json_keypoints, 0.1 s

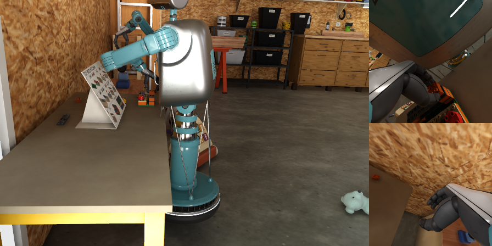R 500 -329 1036, 0 0 -100, 100 -9 0, 40, tips 15 19 124, 21 74 125, 4 74 125. L 229 -96 815, -1 -2 -100, 96 27 -2, 26, tips 15 -26 124, 21 -66 125, 5 -67 125. Base. Camera -239 1718 1223, 14 -94 -31, -99 -16 5
{"right": {"points": [500.2, -328.9, 1155.6, 470.4, -326.6, 1035.5, 530.2, -331.8, 1035.6], "thumb": [14.7, 19.1, 124.0], "index": [20.8, 74.1, 125.4], "middle": [4.2, 74.3, 125.2]}, "left": {"points": [230.2, -93.4, 934.5, 250.7, -89.7, 814.2, 206.5, -102.0, 815.0], "thumb": [14.7, -25.8, 124.1], "index": [20.9, -66.2, 125.3], "middle": [4.6, -67.3, 125.1]}, "base": [0.0, 0.0, 0.000]}

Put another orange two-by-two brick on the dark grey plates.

{"right": {"points": [500.2, -328.9, 1155.6, 470.3, -326.6, 1035.6, 530.4, -331.8, 1035.6], "thumb": [14.8, 18.4, 124.0], "index": [20.7, 74.3, 125.5], "middle": [4.5, 74.4, 125.2]}, "left": {"points": [230.3, -93.5, 926.8, 243.5, -91.7, 806.5, 213.7, -100.0, 807.1], "thumb": [16.7, -49.4, 116.2], "index": [20.2, -51.0, 120.8], "middle": [4.1, -60.0, 122.6]}, "base": [0.0, 0.1, 0.000]}
